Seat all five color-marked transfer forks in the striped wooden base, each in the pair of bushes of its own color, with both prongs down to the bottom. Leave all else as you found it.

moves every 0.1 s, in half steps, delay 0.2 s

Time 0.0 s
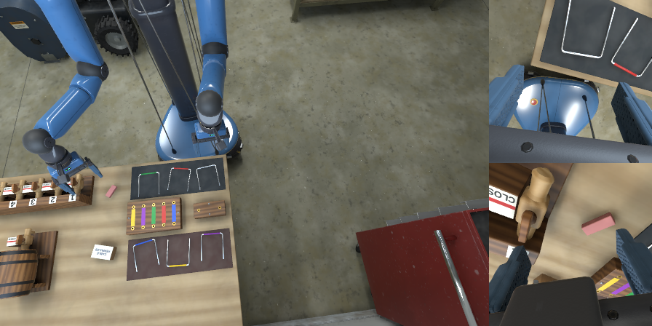C569 R354720311510596473573512567094e363677405 L469706341491598484404487474094e471675426

hold
B501501503
B502504511
B504507522
B506510533
B508514543
B509518551
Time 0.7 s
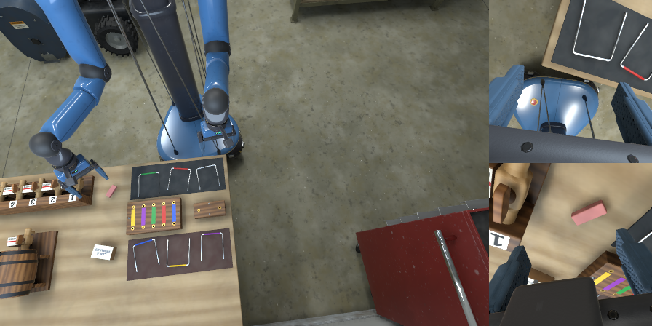C569 R366720307512596473569512571094e369677401 L479705344493598483406487468094e476675429

B510520559
B511522566
B512523572
B513525575
B513526578
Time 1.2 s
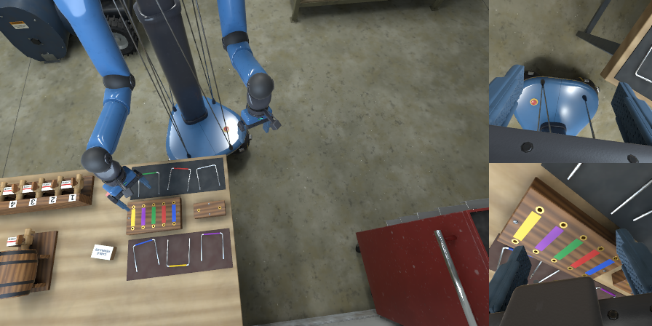C569 R415720298517596477550512586094e395677390 L516706361496598482416487447094e493675442

B513526578
B513525577
B512524574
B511523569
B511521563
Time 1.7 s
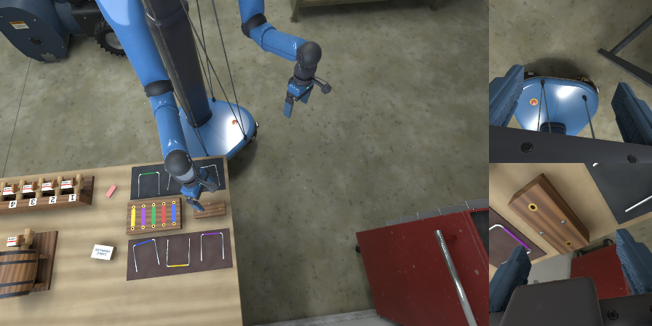C569 R477720303523596483523512597094e431677386 L555706393501598482435487425094e509675464

B510518557
B508515548
B507513539
B506510529
L497498499 B504506518
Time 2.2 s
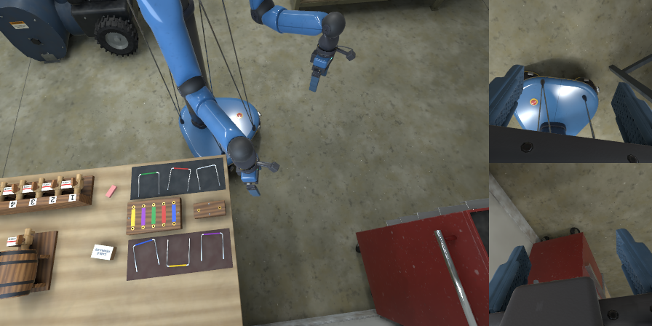C569 R517720318526596488503512599094e455677389 L575706421505598482452487413094e516675482

hold
hold
hold
hold
hold
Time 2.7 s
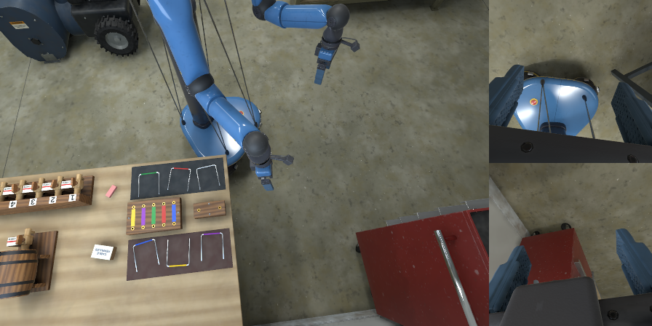C569 R523720321527596489500512599094e459677390 L578706426506598483454487412094e517675484

hold
R487492486493480508460 L510478498496498495500
R467484467485456516460 L517454490492498488500
R449476449483442519460 L525428484490496485500
R434470436482434524500 L534410479489494481500
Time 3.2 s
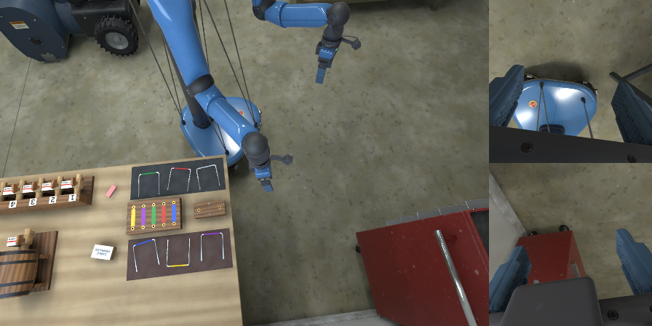C569 R519719317523596487483517597094e460677389 L580701425510597480455486412094e517675484

R430466431484430527460 L540404477489494481500
R431466433484430527460 L540404477489496481500
R429466434487428528461 L543404478487496482500
R429466434492428530500 L543404478487494482500
R428466432497428530500 L541402479487494482500
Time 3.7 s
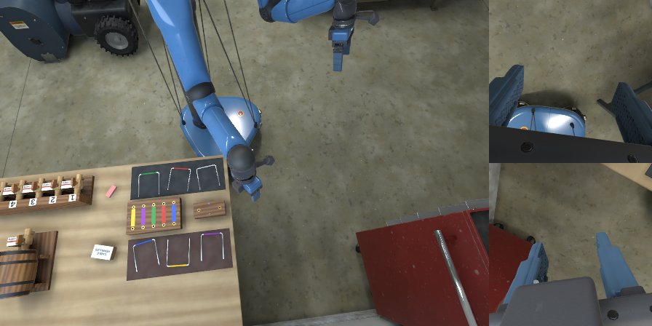C569 R500710299509598484424518562050e461674378 L590675419528591470456484412094e526671477

R428468432498428529500 L540404477487494482500
R428468432500428529500 L536410478487494482500
R427466435503426530500 L532420483487494482500
R427466435507428530500 L525438488489496485500
R429466434509428529500 L516456492491498491500
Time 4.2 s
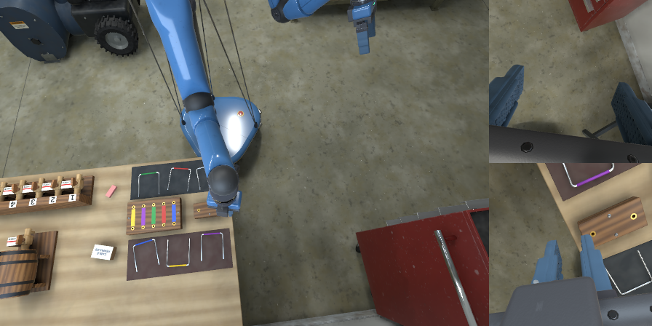C569 R480701281493598484400493498023e461668363 L601650413545581461458480411094e535664468

R429464434513428527500 L507476497496498495500
R427466435516428525500
R429466434518428525500
R429466434521430526500
R429466434525430524500 L500500500
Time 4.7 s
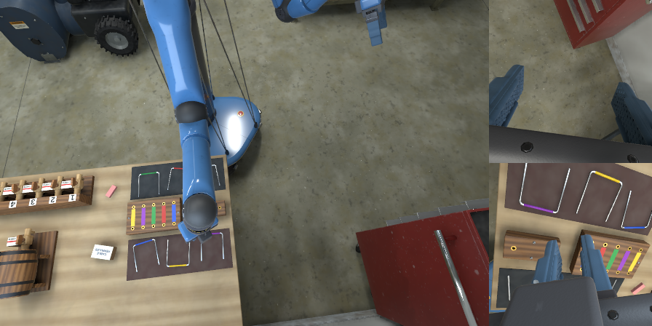C569 R460692263479597488429476434023e459656345 L603644412549577459459479411094e538663467

R431466433526430523500
R437468437530432521500
R445472444531434519500
R458476458526446512500
R470484470518462509500
